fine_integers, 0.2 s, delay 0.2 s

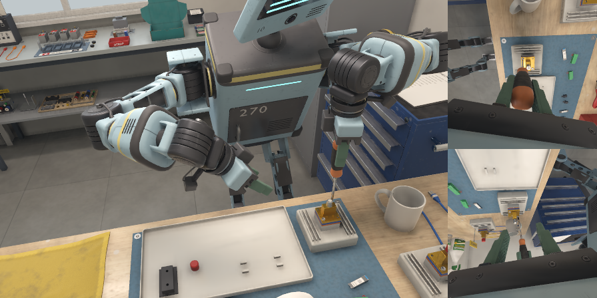R 516 -147 225, -16 64 -75, -97 -23 0, 50. L 501 43 241, -1 1 -100, 95 -30 -1, 29. Base. Camera 1041 -293 740, -78 11 -61, 20 98 -7
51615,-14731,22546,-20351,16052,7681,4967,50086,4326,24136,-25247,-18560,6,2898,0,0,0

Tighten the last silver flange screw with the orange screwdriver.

51607,-14737,22560,-20345,16044,7676,4967,50283,4354,24128,-14290,-27976,-162,73,5,3,1
